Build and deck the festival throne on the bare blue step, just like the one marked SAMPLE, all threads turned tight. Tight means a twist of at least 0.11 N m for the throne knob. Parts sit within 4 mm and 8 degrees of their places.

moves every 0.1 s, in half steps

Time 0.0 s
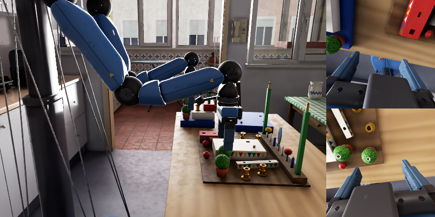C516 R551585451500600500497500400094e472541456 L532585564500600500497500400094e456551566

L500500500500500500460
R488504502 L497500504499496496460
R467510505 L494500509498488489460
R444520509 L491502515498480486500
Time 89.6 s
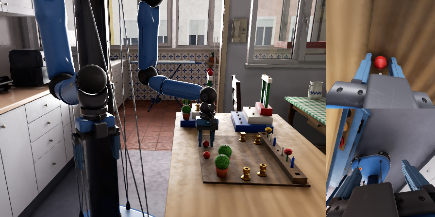C516 R455583415500600500418500443094e410542479 L547619523500600500600500496041e480544563

L500500500500500500466
hold
hold
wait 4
L503476505
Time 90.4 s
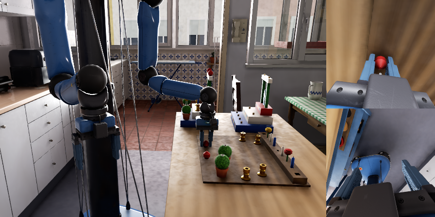C516 R455584415500600500418500443094e410542479 L547618523500600500600500496027e480544562

L510450512
L528436529498500498500
L547430544498502498500
L560432556500502498500
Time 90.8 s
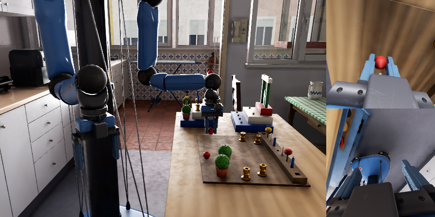C516 R455583415500600500418500443094e410542479 L555603530501600499600499496027e479544562

L565438561501502496500
L567440562501502494500
L567442564501502494500
L568444566503502494500
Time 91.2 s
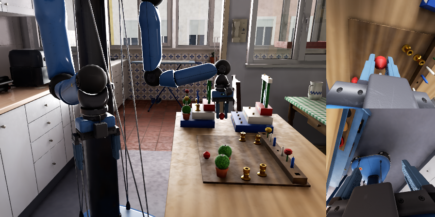C516 R455584415500600500418500443094e410542479 L569590544505600499600495494027e487545558

L570446566503502494500
L570446566503502494500
L570448566503502494500
L570450568503502494500
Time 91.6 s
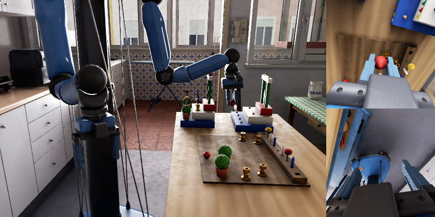C516 R455583415500600500418500443094e410542479 L583580557509600500599491493027e501544558

L570450568503502496500
L570450568503502496500
L570450568503502496500
L570452568503502496500
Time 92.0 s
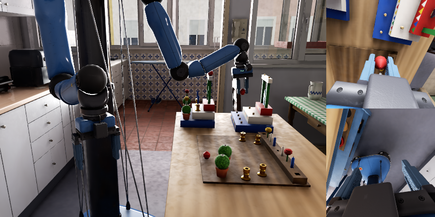C516 R455583415500600500418500443094e410542479 L601568575512599501599489491027e518539563

L570452568502502498500
L570452568502502500500
L570452568502502500500
L570454568502502502500
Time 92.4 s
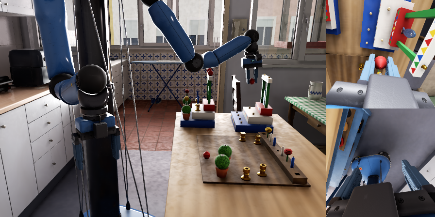C516 R455583415500600500418500443094e410542479 L614558588511599502599489489027e535529570

L570456568501502504500
L568456568501502506500
L566458568499502508500
L561466561498502510500
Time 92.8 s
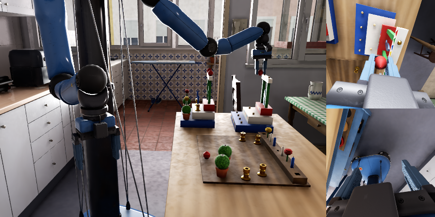C516 R455583415500600500418500443094e410542479 L631548605504600501599496487027e553512580

L554472553499502508500
L542484543499502506500
L526502527
L514510512500500500500
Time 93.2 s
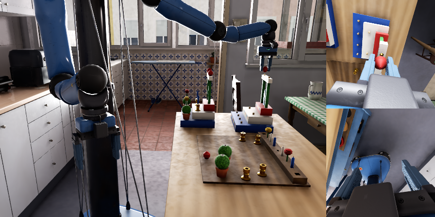C516 R455583415500600500418500443094e410542479 L639546613500600500599500486027e564493586

L505506505500500500500
hold
hold
L498504500498500500500
L498508498496500501500
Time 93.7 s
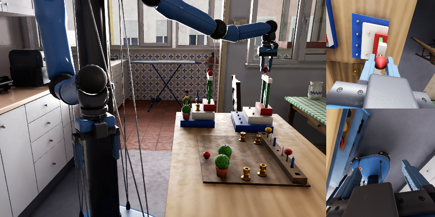C516 R455584415500600500418500443094e410542479 L640547614500600500599500486027e564491587

L498514498
L500516500
hold
L500504500
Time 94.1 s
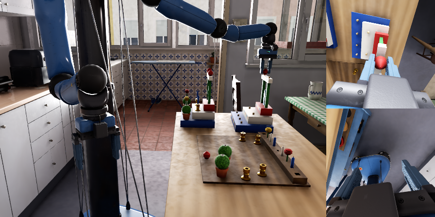C516 R455583415500600500418500443094e410542479 L640549614500600499599500486027e565490587

hold
hold
L500504500498544500500
L500504500498588498500
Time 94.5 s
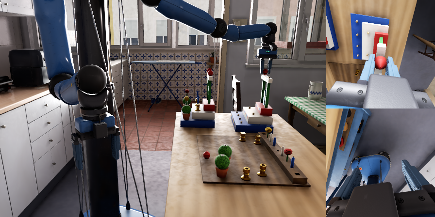C516 R455584415500600500418500443094e410542479 L640549614499600498596500473027e565489587

L500506500500604498500
L500504500500606498500
L500504500500606498500
L500504500498604498500
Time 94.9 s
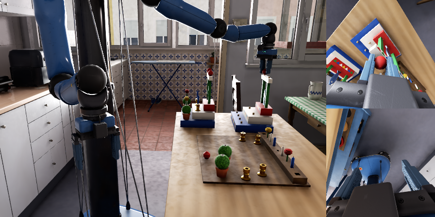C516 R455584415500600500418500443094e410542479 L640550614500600499548499412027e565490587

L500504500498604500500
L500504500498606498500
L500504498498606498500
L498504498500604498500
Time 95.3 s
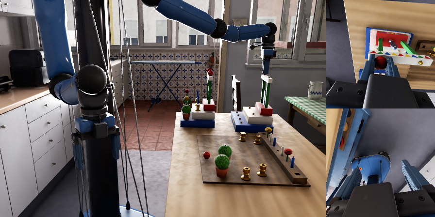C516 R455583415500600500418500443094e410542479 L640550614500600498471498404027e565490587

L498504498500604500500
L500504500500606500500
L500504500500606498500
L500504500498604498500
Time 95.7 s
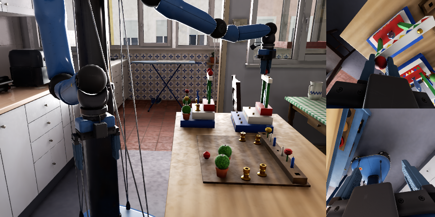C516 R455584415500600500418500443094e410542479 L640550614500600499411499455027e565490587

L500504500498604498500
L500504500500604498500
L500504500500604498500
L500504500500604498500
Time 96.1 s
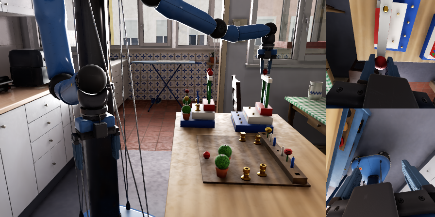C516 R455583415500600500418500443094e410542479 L640550614500600498405500532027e565490587

L500504500500606498500
L500504500500598498510
L502504500498560500509
L502504500498520500500
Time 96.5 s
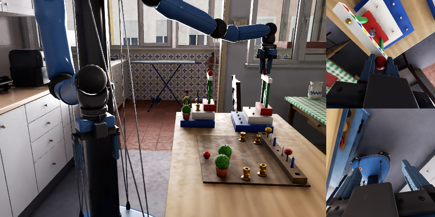C516 R455584415500600500418500443094e410542479 L640550614500600499442501582027e565489587

hold
hold
hold
L498498500
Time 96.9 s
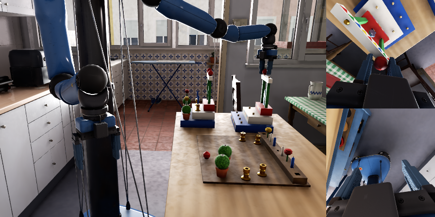C516 R455583415500600500418500443094e410542479 L640550614500600498445501584036e565490587

hold
hold
hold
hold
L500500500500456500500
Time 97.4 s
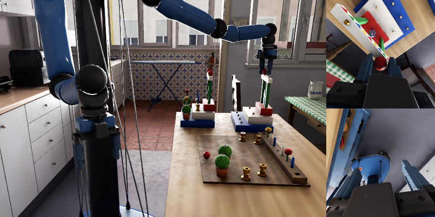C516 R455583415500600500418500443094e410542479 L640550614500600498445502584036e565490587

L500498500502410502500
L498498500502394502500
L500498500500394500500
L500500500500394502500
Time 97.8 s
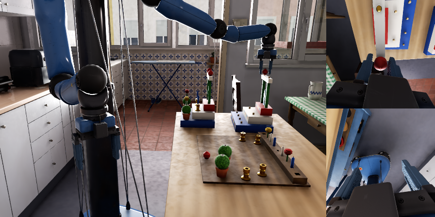C516 R455583415500600500418500443094e410542479 L640550614500600499406500534036e565491587

L500500500500394502500
L500498500500394502500
L498500500500392502500
L498498500502392502500
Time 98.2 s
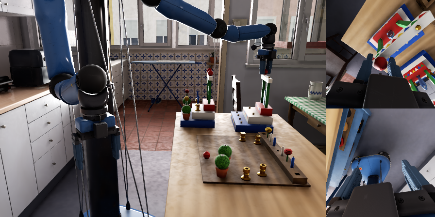C516 R455583415500600500418500443094e410542479 L640550614500600498416499445036e565490587

L498500500502394502500
L500498500500394502500
L500498500500394502500
L500498500500394502500
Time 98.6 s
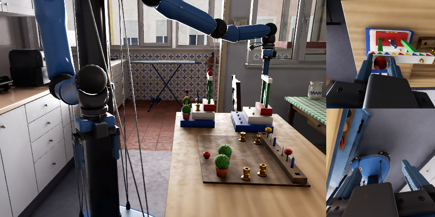C516 R455583415500600500418500443094e410542479 L640550614500600498483498401036e565490587

L500500500500392500500
L500500500500392500500
L498500500500394502500
L500498500500394502500
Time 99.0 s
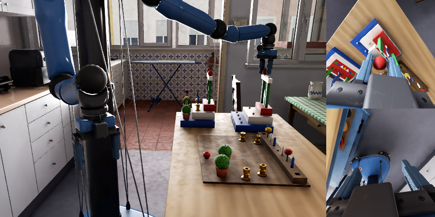C516 R455583415500600500418500443094e410542479 L640550613500600498553498415036e565491587

L500498500500394502500
L500498500500394502500
L500500502500394502500
L500500502502394502500
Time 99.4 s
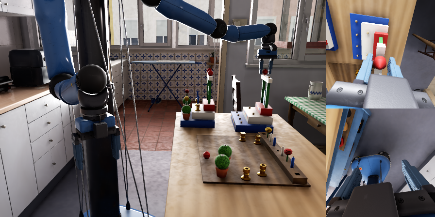C516 R455583415500600500418500443094e410542479 L640550614500600498600500491036e565490587

L498498500502394502500
L500498498500394500500
L500500500500392500500
L500500502500392502500
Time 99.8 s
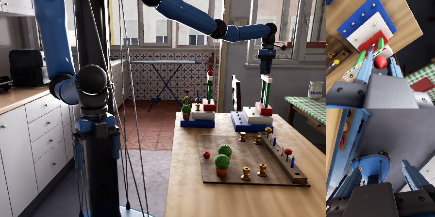C516 R455583415500600500418500443094e410542479 L640550614500600498574501567036e565491587

L498498500500394502500
L500498500500394502500
L500500500500400502500
L500498500500438500500
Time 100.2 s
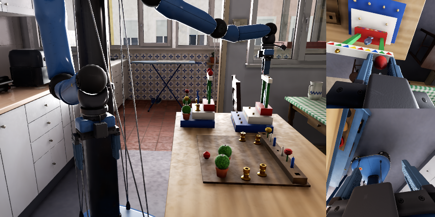C516 R455583415500600500418500443094e410542479 L640550614500600498513502599036e565490587

hold
hold
L500500500500500500464
hold
hold
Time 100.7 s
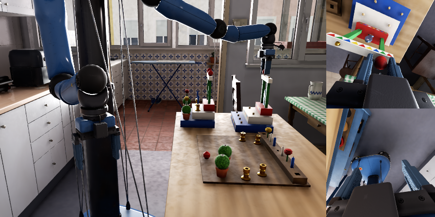C516 R455583415500600500418500443094e410542479 L640550613500600498495502600036e565490587

hold
hold
hold
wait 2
L498498502500546500500
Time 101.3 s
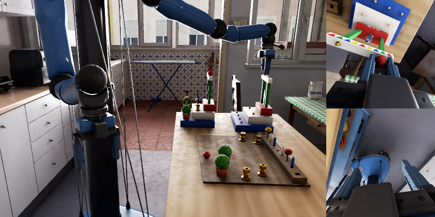C516 R455583415500600500418500443094e410542479 L640550613500600498495502600027e565490587

L498500502500592500500
L500500500500606498500
L500500500500606498500
L500500500500606498500
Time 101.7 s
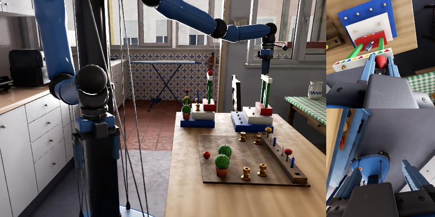C516 R455583415500600500418500443094e410542479 L640550614500600498557502582027e565490587

L500498500500606498500
L500498500500606498500
L502500500498608498500
L500500500498608498500
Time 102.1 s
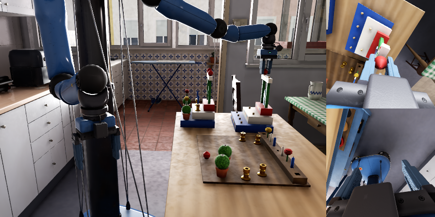C516 R455583415500600500418500443094e410542479 L640550614499600499599501515027e565489587

L500500500499606496500
L500500500499606496500
L500500500500606498500
L502500500500608498500
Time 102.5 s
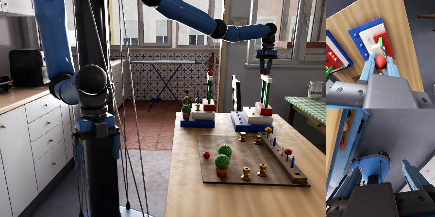C516 R455583415500600500418500443094e410542479 L639550614500600499572499430027e565490587

L502500500498608498500
L500500500498606498500
L500500500498606498500
L500500500498608498500
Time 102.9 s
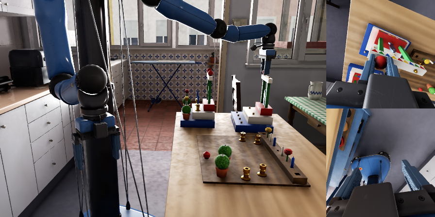C516 R455583415500600500418500443094e410542479 L640550614500600499497499400027e565490587

L500500498498608498500
L500500498498606498500
L500500500500606498500
L498500500500606498500
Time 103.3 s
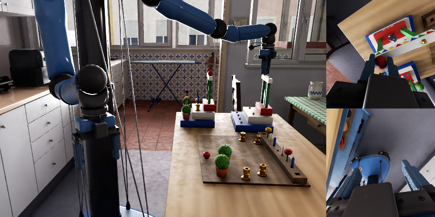C516 R455583415500600500418500443094e410542479 L640550614500600498432499427027e565490587

L500500500500606498500
L500500500500608498500
L500500500500608498500
L500500500498606498500
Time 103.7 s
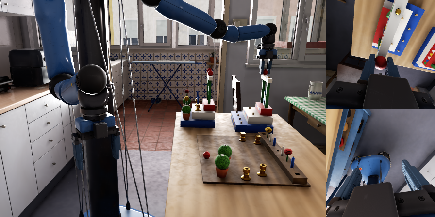C516 R455583415500600500418500443094e410542479 L640550614499600499401500511027e565490587

L502500500498606498500
L502500500498608498500
L500498500498600498510
L500498500498560498509
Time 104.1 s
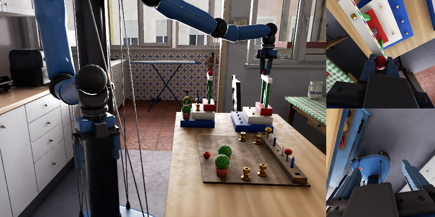C516 R455583415500600500418500443094e410542479 L640550614499600498438501579027e565489587

L500498500500520498500
hold
hold
L500500500
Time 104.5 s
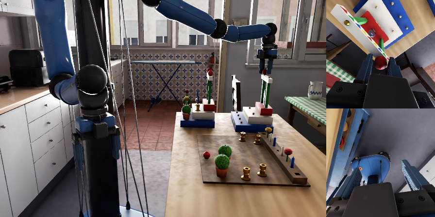C516 R455583415500600500418500443094e410542479 L640550614500600499445501584036e565490587

hold
hold
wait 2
L500498500500456500500
L500498500500410502500
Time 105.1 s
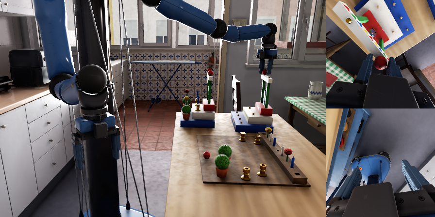C516 R455583415500600500418500443094e410542479 L640550614500600499441501581036e565490587

L498500500500394502500
L500500500500392500500
L500500500500394502500
L500500500500394502500
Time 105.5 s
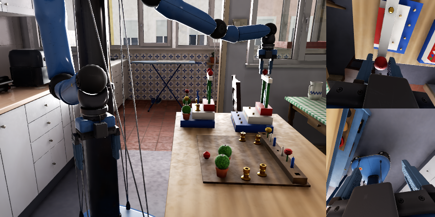C516 R455583415500600500418500443094e410542479 L640550614500600498400500504036e565490587

L498500500502392502500
L498500500502394502500
L500498500500394502500
L500498500500392502500
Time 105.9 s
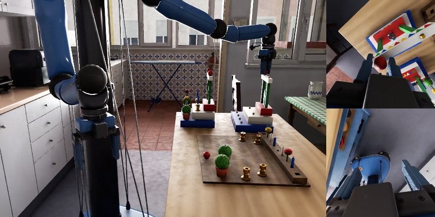C516 R455583415500600500418500443094e410542479 L640550613500600498429499429036e565490587

L500498502500392502500
L500500500500394502500
L500500500500394502500
L498498500502394502500
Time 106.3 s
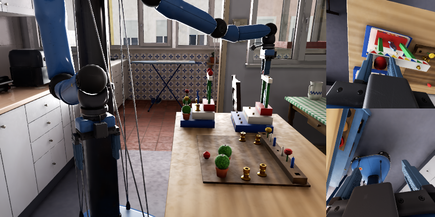C516 R455583415500600500418500443094e410542479 L640550614500600498494498400036e565489587

L498498500502392502500
L500500500500392500500
L500500500500394500500
L500500500500394502500
